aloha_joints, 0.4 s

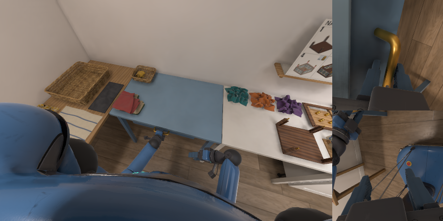R joints 6 -21 123 39 -101 -4, 307 -101 860, 4 62 -78, 11 -78 -61, 60. L joints -13 -13 83 -21 -27 -62, 470 161 695, 71 0 -71, -71 0 -71, 26. Torso joints 696. Base. Camera 98 19 1610, 54 15 -83, 27 -96 0
[-0.231, -0.226, 1.441, -0.366, -0.474, -1.079, 0.28, 0.107, -0.373, 2.140, 0.684, -1.755, -0.071, 0.64, 0.696, 0.000, 0.000, 0.000]

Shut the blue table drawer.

[-0.232, -0.226, 1.441, -0.366, -0.476, -1.078, 0.33, 0.107, -0.373, 2.139, 0.684, -1.755, -0.071, 0.64, 0.696, 0.000, 0.000, 0.000]
